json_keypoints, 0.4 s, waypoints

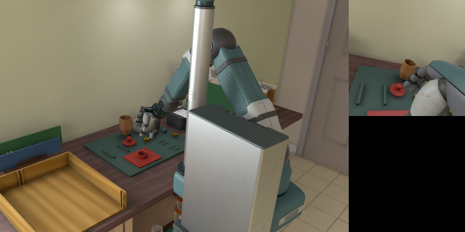R 57 631 963, -27 26 -93, 40 90 14, 63, tips 15 8 124, 21 86 126, 4 86 125. Base. Camera -687 -482 1613, 59 70 -40, 78 -63 5
{"arm": {"points": [89.3, 599.8, 1074.5, 40.7, 593.4, 957.4, 74.2, 668.3, 968.7], "thumb": [15.3, 8.1, 123.9], "index": [20.9, 85.7, 125.7], "middle": [4.3, 85.9, 125.3]}, "base": [0.0, 0.0, 0.000]}

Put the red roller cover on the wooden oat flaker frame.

{"arm": {"points": [114.1, 617.3, 966.9, 58.1, 601.0, 854.2, 97.6, 673.1, 854.2], "thumb": [15.2, 8.0, 123.9], "index": [20.8, 85.9, 125.7], "middle": [4.3, 86.1, 125.3]}, "base": [-0.3, 0.0, 0.000]}
